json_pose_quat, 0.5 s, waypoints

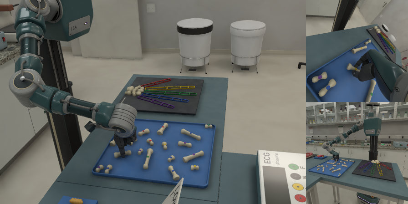R 471 -268 19, -1 -1 -100, -60 80 0, 1, tips 15 34 124, 16 56 125, 6 44 72, -10 40 63, -21 39 57. Base. Camera 1037 -984 687, -45 76 -47, 87 48 -6
{"arm": {"position": [0.471, -0.268, 0.019], "rotation": [0.005, 0.314, -0.949, 0.002], "gripper": 0.001, "thumb": [0.015, 0.034, 0.124], "index": [0.016, 0.056, 0.125], "middle": [0.006, 0.044, 0.072], "ring": [-0.010, 0.040, 0.063], "little": [-0.021, 0.039, 0.057]}, "base": [0.000, 0.000, 0.000]}

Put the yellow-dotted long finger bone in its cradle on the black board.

{"arm": {"position": [0.468, -0.253, 0.044], "gripper": 0.000, "thumb": [0.016, 0.044, 0.121], "index": [0.018, 0.048, 0.122], "middle": [0.006, 0.044, 0.067], "ring": [-0.010, 0.041, 0.058], "little": [-0.021, 0.040, 0.053]}, "base": [0.000, -0.001, 0.000]}
